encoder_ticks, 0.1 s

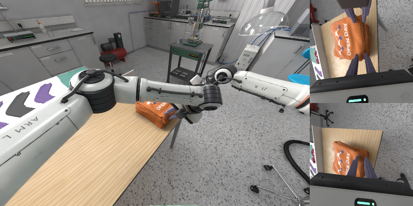R joints 80 48 -86 92 -92 56 -98, 584 -164 127, 32 39 -86, -55 -66 -51, 23. L joints 89 -16 -100 72 66 -100 51, 479 -75 127, 41 32 -85, -49 -71 -51, 23. Torso joints 381. Base. Head 0 46. Camera 151 0 551, 70 0 -72, 0 -100 0
2961,2593,1066,3089,997,2687,930,23,3057,1868,913,2872,2801,915,2625,23,381,0,0,2048,2047,2568

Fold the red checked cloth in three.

2969,2598,1062,3096,996,2708,934,23,3053,1868,925,2879,2804,920,2628,23,381,0,0,2048,2047,2568
